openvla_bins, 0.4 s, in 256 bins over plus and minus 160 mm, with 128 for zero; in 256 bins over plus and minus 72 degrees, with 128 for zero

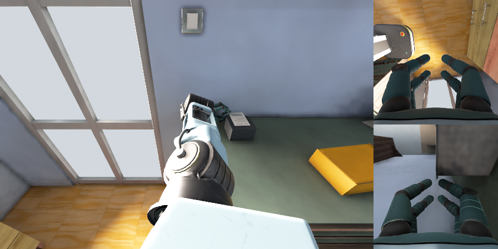R 219 -68 816, 100 -6 7, 1 79 61, 11, tips 19 -14 131, 19 13 130, -19 12 130, -19 -12 130. L -491 371 117, -2 78 62, -99 -11 10, 20, tips 18 18 131, 19 -18 131, -19 -18 131, -19 18 131. Base. Head -80 38. Camera 1339, 0 -79 -62

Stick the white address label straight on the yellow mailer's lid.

135 128 129 128 128 128 33 128 128 128 128 128 128 128 128 128 128 128 128 128 128 128 128 128 128 46 128 128 128 128 128 128 128 128 128 128 128 128 128 128 128 128 128
